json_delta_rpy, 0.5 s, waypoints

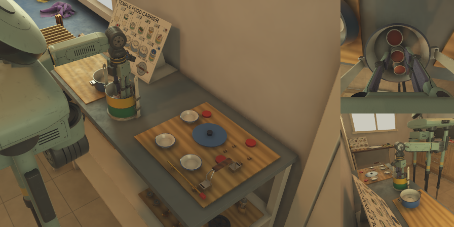R 589 318 881, 0 0 -100, 20 -98 0, 35. Base. Camera 36 -776 1742, 46 63 -63, 80 -59 0

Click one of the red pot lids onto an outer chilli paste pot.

{"arm": {"position": {"x": 0.0, "y": 0.0, "z": 20.0}, "grip": 0.31}}
